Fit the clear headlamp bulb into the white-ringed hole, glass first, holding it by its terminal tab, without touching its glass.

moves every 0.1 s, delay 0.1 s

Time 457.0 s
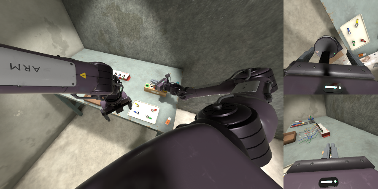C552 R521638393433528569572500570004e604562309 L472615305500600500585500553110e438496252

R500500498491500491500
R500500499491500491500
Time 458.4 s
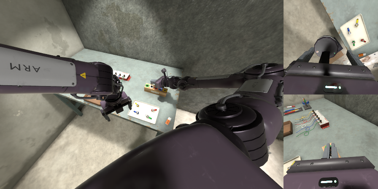C552 R521640392440552561572500570004e606557308 L472615305500600500585500553110e438496252

R500505498
R500504498
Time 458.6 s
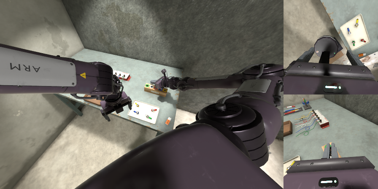C552 R521641392440552561572501570004e605557308 L472615305500600500585500553110e438496252

R500504499
R500504499
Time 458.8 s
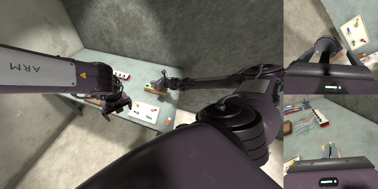C552 R521643392440552561572501570004e605558308 L472615305500600500585500553110e438496252

R500504499
R500504498
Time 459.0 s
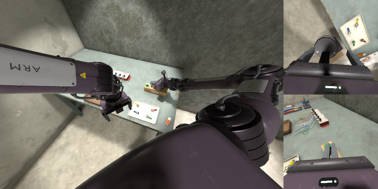C552 R521644392440552561572501570004e605558309 L472615305500600500585500553110e438496252

R500504498
R500504499
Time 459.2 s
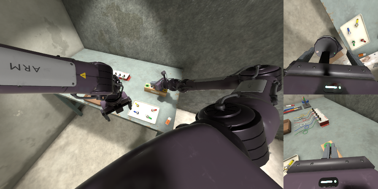C552 R521645392440552561572501570004e604559309 L472615305500600500585500553110e438496252

R500504499
R500504498
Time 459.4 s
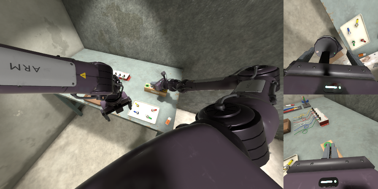C552 R521646392440552561572501570004e604560309 L472615305500600500585500553110e438496252

R499504498
R499504499
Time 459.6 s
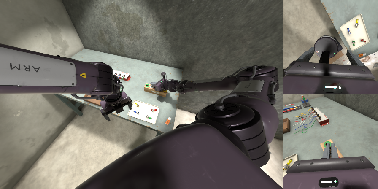C552 R521647392440552561572501570004e604560310 L472615305500600500585500553110e438496252

R500504499
R500504499
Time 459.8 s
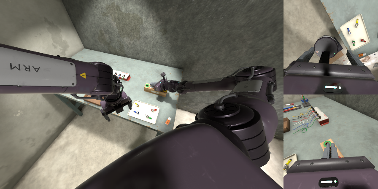C552 R521649392440552561572501570004e603561310 L472615305500600500585500553110e438496252

R500504499
R500504498
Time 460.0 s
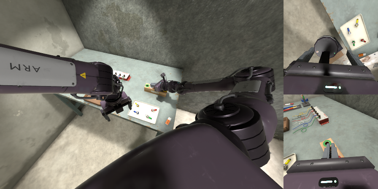C552 R521650392440552561572501570004e603562310 L472615305500600500585500553110e438496252

R500503498
R499502498
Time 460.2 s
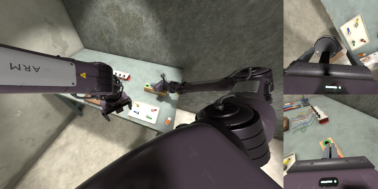C552 R521651392440552561572501570004e602562311 L472615305500600500585500553110e438496252

hold
R500501498500500500500
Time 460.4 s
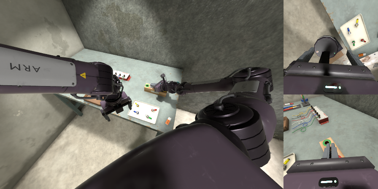C552 R521651393440551561572500570004e602563311 L472615305500600500585500553110e438496253

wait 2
R500499499
hold
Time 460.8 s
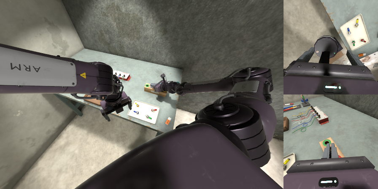C552 R521651392440551562572501570004e602563311 L472615305500600500585500553110e439496253

hold
hold
R499499498501500500529
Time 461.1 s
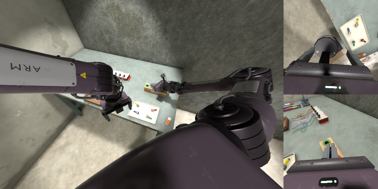C552 R521651392440551561572501570004e602562311 L472615305500600500585500553110e439496252

hold
R499499499500500500500
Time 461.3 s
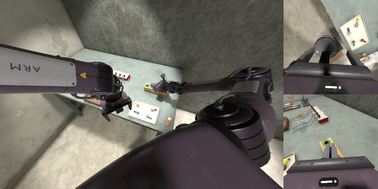C552 R521651392440551562572500570004e602563311 L472615305500600500585500553110e438496252

R500499499
hold
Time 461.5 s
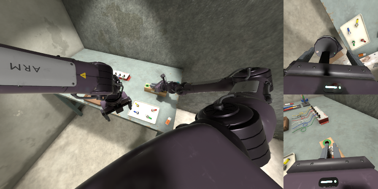C552 R521651392440551562572500570021e602563311 L472615305500600500585500553110e438496252

hold
R500497497
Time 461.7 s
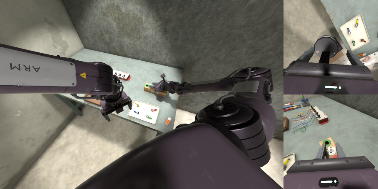C552 R521651392440551562572500570033e602563311 L472615305500600500585500553110e438496252

R503492495
R506485492
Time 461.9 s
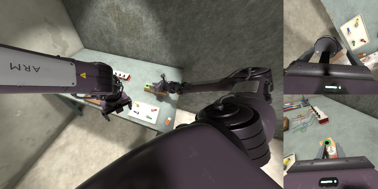C552 R521651392440551562572500570033e602562310 L472615305500600500585500553110e438496252

R510474489
R511464487
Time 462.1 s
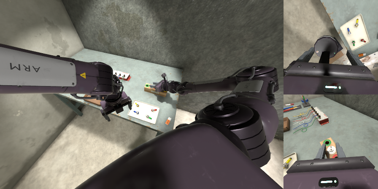C552 R523648391440551562572500570033e604560309 L472615305500600500585500553110e439496252

R511459487
R509461488
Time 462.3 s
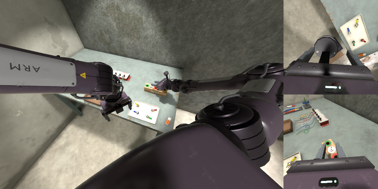C552 R525640388440551562572500569033e608554305 L472615305500600500585500553110e438496252

R506469492
R504480495
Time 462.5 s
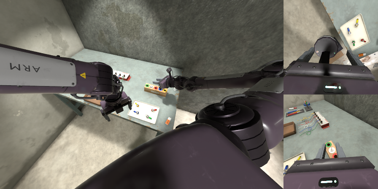C552 R527631386440551562572500569033e610547300 L472615305500600500585500553110e438496253

R501490497
hold
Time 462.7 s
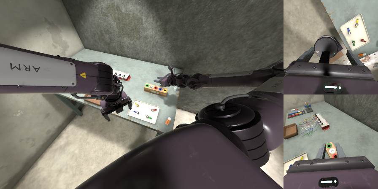C552 R529627385440551562572500569033e611544298 L472615305500600500585500553110e438496253

hold
hold
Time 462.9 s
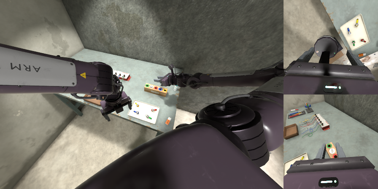C552 R529626385440551562572500570033e612544297 L472615305500600500585500553110e438496253

hold
hold
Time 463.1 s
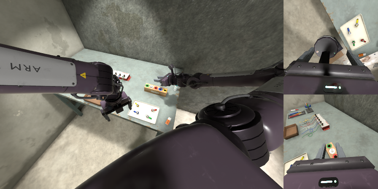C552 R528626385440551562572500570033e612544297 L472615305500600499585500553110e438496252

hold
R500499499
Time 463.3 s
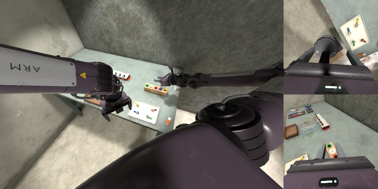C552 R528626385440551562572500570033e612544297 L472615305500600500585500553110e438496253

hold
hold
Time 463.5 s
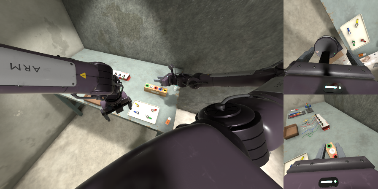C552 R529626385440551562572500570033e612544297 L472615305500600500585500553110e438496253

hold
hold
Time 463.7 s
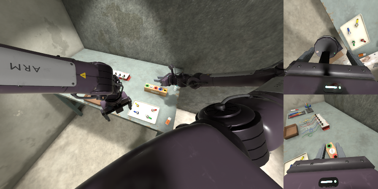C552 R529626385440551562572500570033e612544297 L472615305500600500585500553110e438496252

done
